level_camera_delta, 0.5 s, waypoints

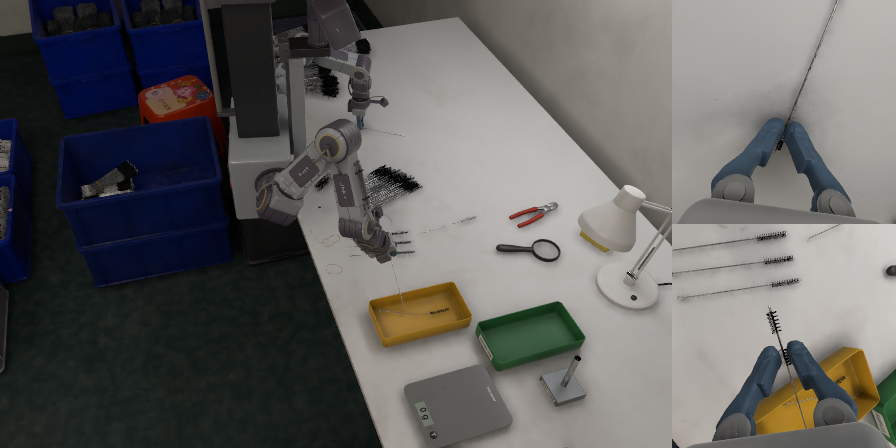R 152 1239 1102, 37 84 40, 90 -44 8, 7. L 99 1344 1820, 2 100 0, -23 0 -97, 2. Base. Camera 2058, 1 72 70, 100 -1 0

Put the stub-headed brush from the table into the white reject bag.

R500500500500500500501 L489500505500474500504 B500500500
